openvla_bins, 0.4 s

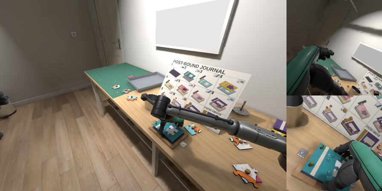R 119 153 548, -4 81 58, 76 -35 54, 85, tips 16 -2 125, 21 99 126, 4 97 125, -13 97 122, -28 95 107. L -351 45 268, 79 -21 57, 52 73 -45, 96, tips 15 12 123, 21 -106 124, 4 -106 125, -13 -107 122, -28 -104 102. Base. Head 8 17. Camera 452, -3 -85 -52

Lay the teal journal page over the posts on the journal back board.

128 134 132 128 128 128 187 127 128 128 128 128 128 128 128 128 128 128 128 128 128 128 128 128 128 128 128 128 255 128 128 128 128 128 128 128 128 128 128 128 128 128 128 128 128 128 128 128 128
